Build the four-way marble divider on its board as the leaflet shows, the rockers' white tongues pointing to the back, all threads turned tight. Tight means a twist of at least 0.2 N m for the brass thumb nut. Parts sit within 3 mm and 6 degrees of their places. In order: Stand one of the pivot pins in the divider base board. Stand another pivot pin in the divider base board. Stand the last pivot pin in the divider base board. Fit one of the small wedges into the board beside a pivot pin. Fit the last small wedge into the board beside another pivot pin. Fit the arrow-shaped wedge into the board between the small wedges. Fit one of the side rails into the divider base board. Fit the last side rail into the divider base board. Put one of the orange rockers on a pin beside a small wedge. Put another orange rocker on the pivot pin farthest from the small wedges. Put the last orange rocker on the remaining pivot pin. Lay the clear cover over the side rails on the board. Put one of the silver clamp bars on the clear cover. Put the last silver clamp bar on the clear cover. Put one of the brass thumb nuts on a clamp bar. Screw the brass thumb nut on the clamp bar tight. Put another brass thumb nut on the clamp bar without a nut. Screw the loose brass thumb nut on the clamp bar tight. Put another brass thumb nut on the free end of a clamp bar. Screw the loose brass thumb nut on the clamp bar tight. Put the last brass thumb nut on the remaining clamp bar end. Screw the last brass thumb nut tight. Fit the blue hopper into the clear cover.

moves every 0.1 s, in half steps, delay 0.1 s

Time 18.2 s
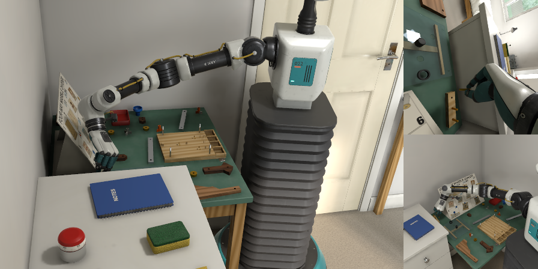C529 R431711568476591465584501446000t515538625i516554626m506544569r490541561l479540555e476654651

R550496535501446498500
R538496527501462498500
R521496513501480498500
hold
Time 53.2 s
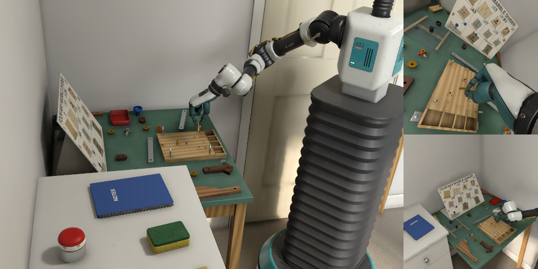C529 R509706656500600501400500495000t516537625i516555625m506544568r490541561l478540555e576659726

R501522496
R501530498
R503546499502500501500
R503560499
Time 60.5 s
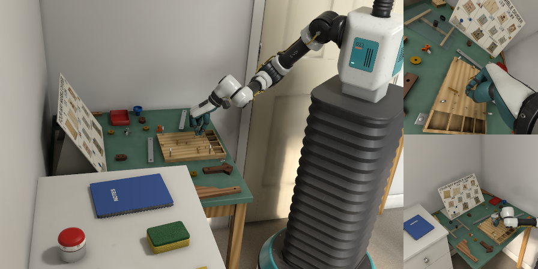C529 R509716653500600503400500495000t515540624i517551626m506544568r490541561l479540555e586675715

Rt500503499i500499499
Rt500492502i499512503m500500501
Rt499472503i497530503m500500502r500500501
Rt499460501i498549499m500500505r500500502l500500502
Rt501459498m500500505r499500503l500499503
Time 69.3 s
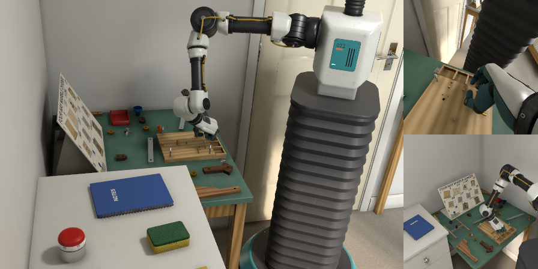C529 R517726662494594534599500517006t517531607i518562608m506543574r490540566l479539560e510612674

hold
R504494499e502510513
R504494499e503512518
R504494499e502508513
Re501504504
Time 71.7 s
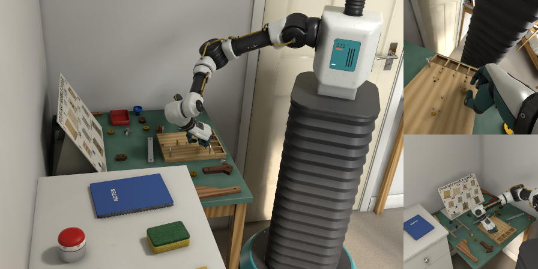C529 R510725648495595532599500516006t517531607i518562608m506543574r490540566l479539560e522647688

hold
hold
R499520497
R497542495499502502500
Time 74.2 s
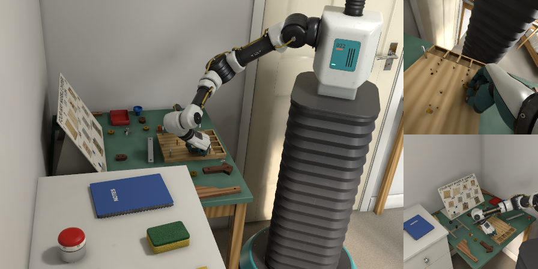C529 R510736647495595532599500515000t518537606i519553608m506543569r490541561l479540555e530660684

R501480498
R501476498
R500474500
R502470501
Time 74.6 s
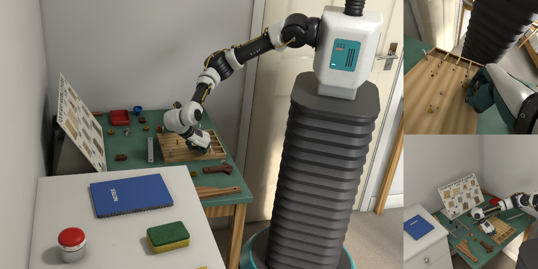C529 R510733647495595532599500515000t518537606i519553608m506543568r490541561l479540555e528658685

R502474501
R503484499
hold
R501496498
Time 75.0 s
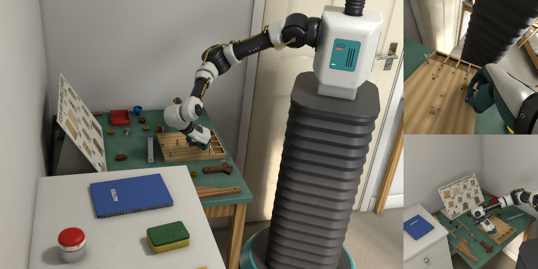C529 R510729647495595532599500515000t518537606i519553608m506543568r490541561l479540555e525652687

hold
hold
R502486501e501492498
R503468499e503476499
R501450498e502460501
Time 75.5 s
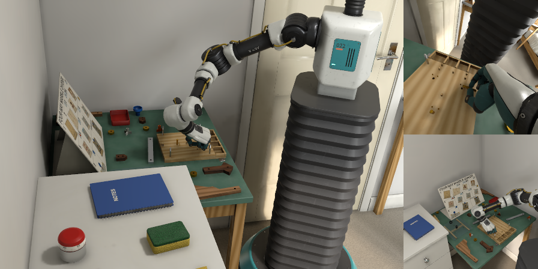C529 R510728647495595532599500515000t518537606i519553608m506543568r490541561l479540555e525652686

R503446499e502454501
R504448501e500456500
R504458501e507466498
R502474501e512484495
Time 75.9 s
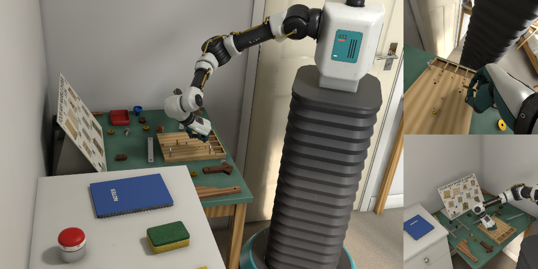C529 R510719647495595532599500515000t518537606i519553608m506543568r490541561l479540555e524642687

hold
R503498499
hold
hold
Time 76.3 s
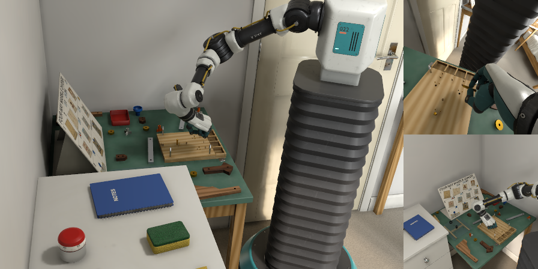C529 R510716647495595532599500515000t518537606i519553608m506543568r490541561l479540555e526640686

hold
B500500499
B498503490
B494507474
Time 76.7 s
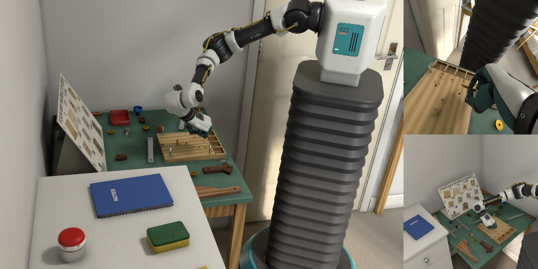C529 R510716647495595532599500515000t518537606i519553608m506543568r490541561l479540555e526640687

B491511457
B489515443
B487518433
B486519429
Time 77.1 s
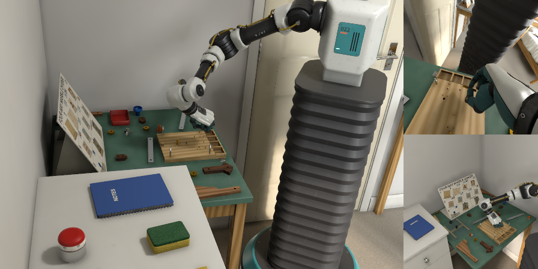C529 R515716663499595532600500504000t518537606i519553608m506543568r490541561l479540555e535640700

B486518432
B487517438
B490514449
B493509465
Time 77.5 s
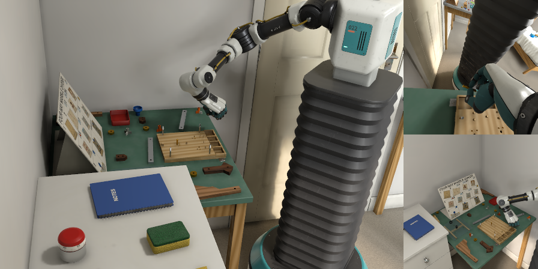C529 R529715690505595532599500485000t518537606i519553608m506543568r490541561l479540555e556640722

B497504482
hold
hold
hold
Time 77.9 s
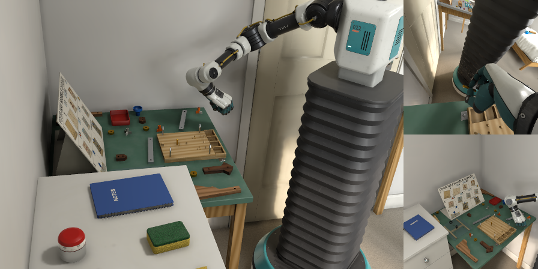C529 R535715698507595531598500478000t518537606i519553608m506543568r490541561l479540555e564640728

hold
hold
R490494478484510505500
R473496453468522508500
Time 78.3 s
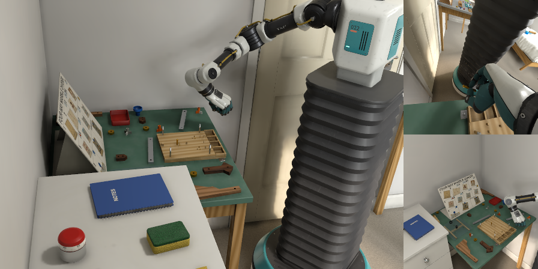C529 R534716697507595532598500478000t518537606i519553608m506543568r490541561l479540555e563640728

R457496431453532516500
R451498417444536522500
R449498410441538527500
R451498406440540531500
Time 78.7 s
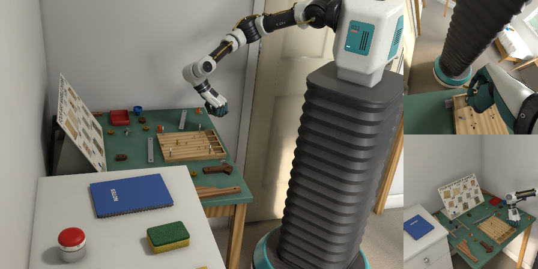C529 R527716685501600504592500461000t518537606i519553608m506543568r490541561l479540555e559631730

R453498407442542536500
R453500407447542541500
R453504407450542545500
R454510409454540546500
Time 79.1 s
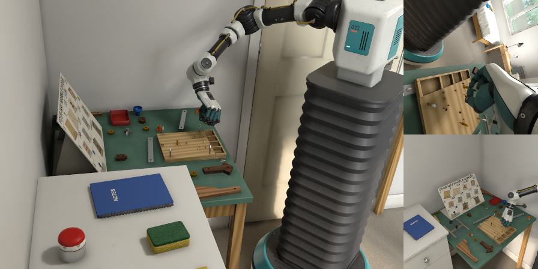C529 R516716665475592469578500437000t518537606i519553608m506543568r490541561l479540555e558623733

R465532428465530537500
R477550448477520526500
R490558472
R498550487496504505500
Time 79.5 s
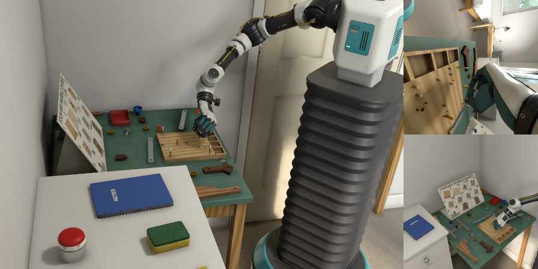C529 R508721651447573457563500422000t518537606i519553608m506543568r490541561l479540555e566639732

R501528496
hold
R501498498
hold
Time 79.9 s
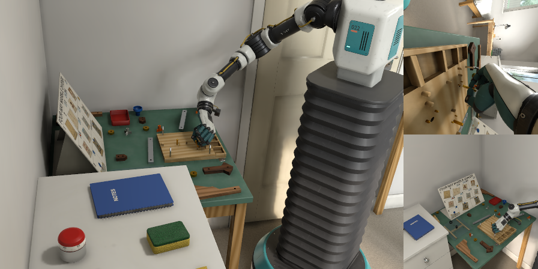C529 R507728649444571457561500421000t518537606i519553608m506543568r490541561l479540555e571648728

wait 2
R499502496
R497506495
R497508495
R501506498
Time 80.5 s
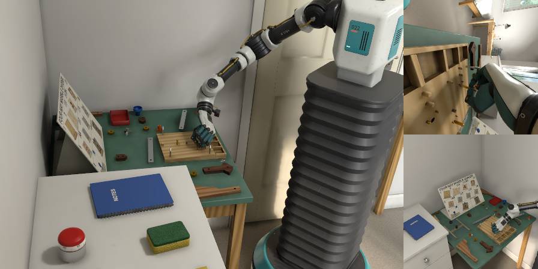C529 R507729649444571457561500421000t518537606i519553608m506543568r490541561l479540555e571649727

R501504498
R501504498
hold
R502500501
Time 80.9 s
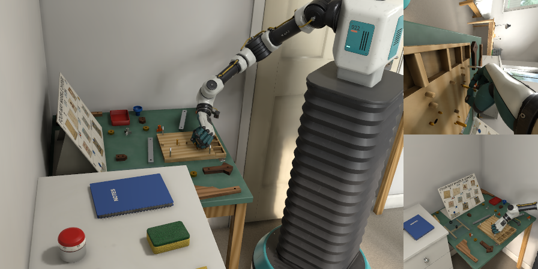C529 R507731649444571457561500421000t518537606i519553608m506543568r490541561l479540555e571651726

R506496502
R508496502
R508494502
R508494502
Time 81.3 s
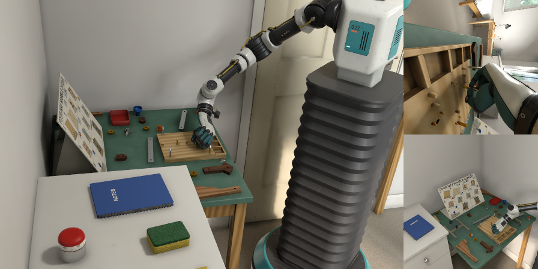C529 R507731649444571457561500421000t518537606i519553608m506543568r490541561l479540555e572650727

R506496502
R506498502
R504500499
R503500499
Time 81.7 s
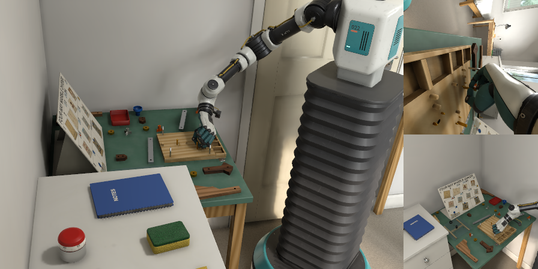C529 R508731650444571457561500421000t518537606i519553608m506543568r490541561l479540555e572649728

hold
hold
hold
R501498498
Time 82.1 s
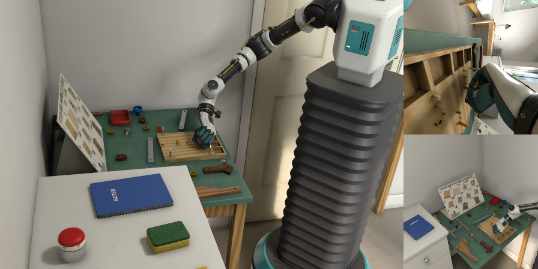C529 R508731650444571457561500421000t518537606i519553608m506543568r490541561l479540555e572649727

R501500498
R503502499
R503502499
hold
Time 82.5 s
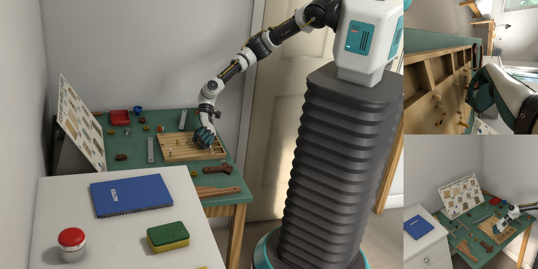C529 R508732650444571457561500421000t518537606i519553608m506543568r490541561l479540555e572650727

hold
hold
R501496496t500501500i500499500
Rt500499500i500501500
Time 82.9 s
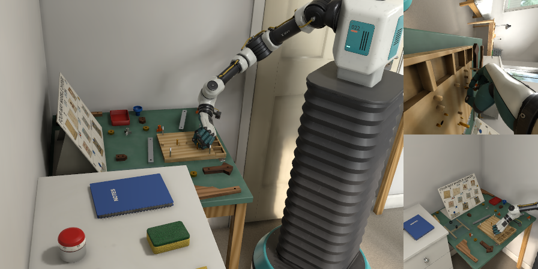C529 R508732650444571457561500421000t518537606i519553608m506543568r490541561l479540555e572650727

R501494498t500497500i500503500
R501486498t500494500i499506500
R501478498t500493501i499508500m500500502r500500502l500500502
R503462497t500498500i499508500m500499503l500499503
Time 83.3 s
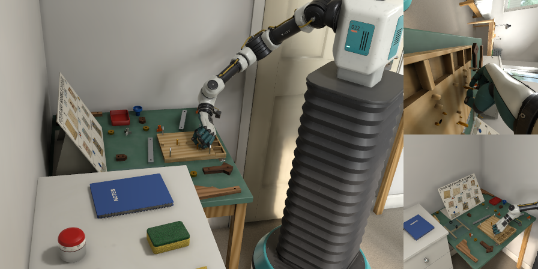C529 R508731651444571457561500421002t518532606i519556608m506543568r490541561l479540555e572649727

R504448495i499507500m500499503r500500503
R504440495i499505500m500500502l500499502
R501444498i500501500m500501503r500500502
R501464498i500499500r500500502l500500501
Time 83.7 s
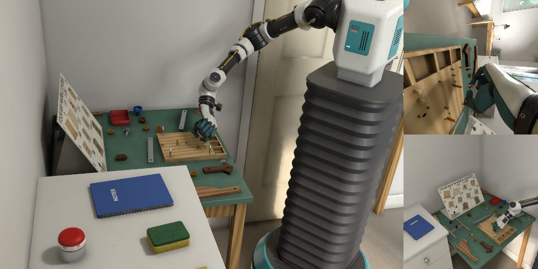C529 R509721650444571457561500421007t518532606i518564607m506543572r490541564l478539558e568641732

R501484498
hold
hold
hold
hold
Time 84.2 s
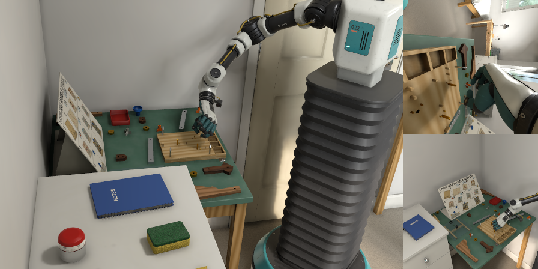C529 R508718650444571457561500421006t518532606i518563608m507543574r490541566l478539559e565635734

R501498496
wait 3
R501496496
R501494496
R501492496
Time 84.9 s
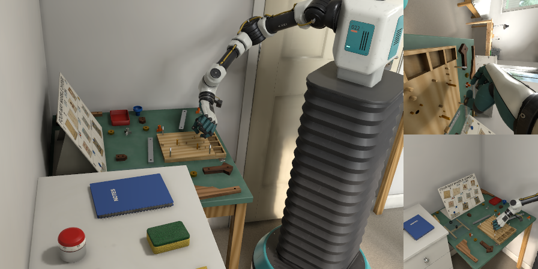C529 R508718650444571457561500421006t518532606i518563608m507543574r490541566l478539559e565635734

R501490498
hold
R501492498
hold
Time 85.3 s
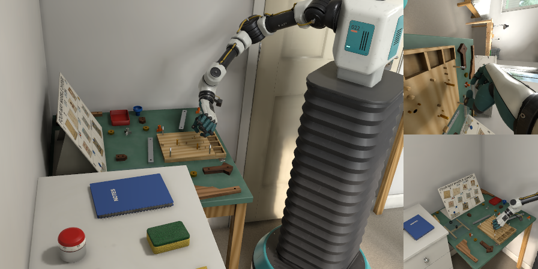C529 R508717650444571457561500421006t518532606i518563608m507543574r490541566l478539559e564633734

hold
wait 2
Rt500497504i499504506
Rt500486514i497517515
Rt500472518i497532516
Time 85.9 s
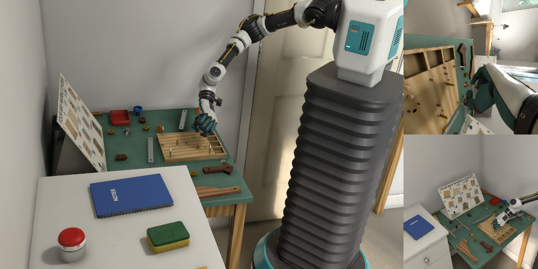C529 R508717650444571457561500421008t518531607i517564609m506543574r490541566l478539559e564633734

Rt500467513i499533509
Rt499472504i501524501
Rt498484498
Rt498492498i500504499
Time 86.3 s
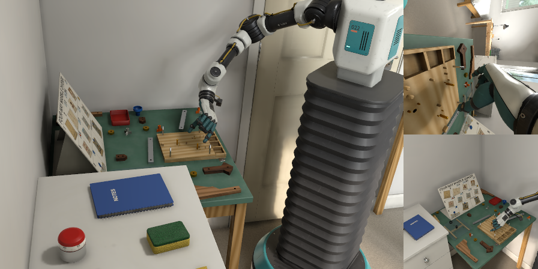C529 R508717650444571457561500421062t517496625i515602625m506543574r490541566l478539559e564633734

hold
R499496497500502500500t499508501i500495502
R484494503500516500500t500516501i500489502
R470494507500528500500i500489502
